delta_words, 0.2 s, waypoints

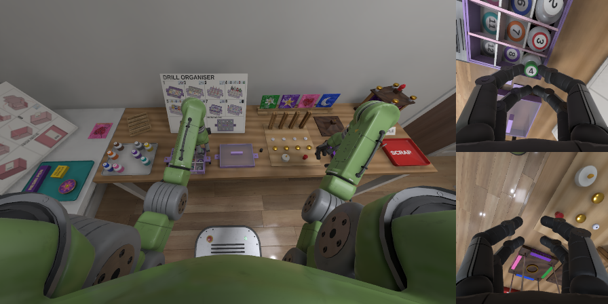R 417 567 313, 0 100 0, -50 0 87, 26, tips 18 -21 146, 18 21 147, -18 21 147, -18 -21 147. L -121 626 407, 0 100 1, -27 -1 96, 16, tips 18 14 147, 18 -18 146, -18 -6 144, -18 9 144. Base. Camera 685, 0 85 52, 100 0 0

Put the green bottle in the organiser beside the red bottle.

R right 0 tipaway 0 open 1t500500501i500501500m500501500r500499500 L down 6 away 1 tipaway 0 close 15t500496498i500507498m500498501r500502501 B500500500
